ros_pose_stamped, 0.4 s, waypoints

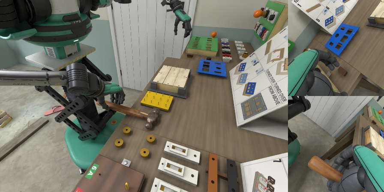R 356 -167 816, 0 5 -100, 1 100 5, 25, tips 15 26 124, 21 66 125, 4 67 124, -13 65 122, -28 65 110. L 501 459 944, 0 0 -100, -92 40 0, 58, tips 15 -10 124, 24 -84 126, 7 -83 125, -10 -40 66, -21 -39 59. Base. Camera 645 -493 1185, -31 72 -62, 92 38 -2
right_pose: {position: {x: 0.3560, y: -0.1668, z: 0.8156}, orientation: {x: -0.004, y: -1.000, z: -0.027, w: 0.001}}
right_gripper: {position: 0.0250}
right_thumb: {thumb_x: 0.0153, thumb_y: 0.0265, thumb_z: 0.1240}
right_index: {index_x: 0.0207, index_y: 0.0662, index_z: 0.1254}
right_middle: {middle_x: 0.0039, middle_y: 0.0668, middle_z: 0.1244}
right_ring: {ring_x: -0.0128, ring_y: 0.0655, ring_z: 0.1217}
right_little: {little_x: -0.0278, little_y: 0.0645, little_z: 0.1095}
left_pose: {position: {x: 0.5015, y: 0.4586, z: 0.9441}, orientation: {x: -0.547, y: 0.837, z: 0.000, w: 0.000}}
left_gripper: {position: 0.0585}
left_thumb: {thumb_x: 0.0147, thumb_y: -0.0099, thumb_z: 0.1244}
left_index: {index_x: 0.0242, index_y: -0.0836, index_z: 0.1256}
left_middle: {middle_x: 0.0068, middle_y: -0.0833, middle_z: 0.1254}
left_ring: {ring_x: -0.0097, ring_y: -0.0402, ring_z: 0.0660}
left_little: {little_x: -0.0214, little_y: -0.0391, little_z: 0.0593}
base: {forward: 0.0000, left: 0.0000, turn_left: 0.000}

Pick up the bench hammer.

right_pose: {position: {x: 0.3559, y: -0.1668, z: 0.8159}, orientation: {x: -0.003, y: -1.000, z: -0.027, w: 0.001}}
right_gripper: {position: 0.0310}
right_thumb: {thumb_x: 0.0150, thumb_y: 0.0229, thumb_z: 0.1243}
right_index: {index_x: 0.0207, index_y: 0.0698, index_z: 0.1256}
right_middle: {middle_x: 0.0039, middle_y: 0.0702, middle_z: 0.1251}
right_ring: {ring_x: -0.0128, ring_y: 0.0690, ring_z: 0.1213}
right_little: {little_x: -0.0278, little_y: 0.0676, little_z: 0.1095}
left_pose: {position: {x: 0.5015, y: 0.4587, z: 0.9441}, orientation: {x: -0.547, y: 0.837, z: 0.000, w: 0.000}}
left_gripper: {position: 0.0586}
left_thumb: {thumb_x: 0.0148, thumb_y: -0.0093, thumb_z: 0.1244}
left_index: {index_x: 0.0242, index_y: -0.0830, index_z: 0.1257}
left_middle: {middle_x: 0.0068, middle_y: -0.0827, middle_z: 0.1254}
left_ring: {ring_x: -0.0097, ring_y: -0.0402, ring_z: 0.0661}
left_little: {little_x: -0.0212, little_y: -0.0391, little_z: 0.0594}
base: {forward: -0.0001, left: -0.0001, turn_left: 0.000}
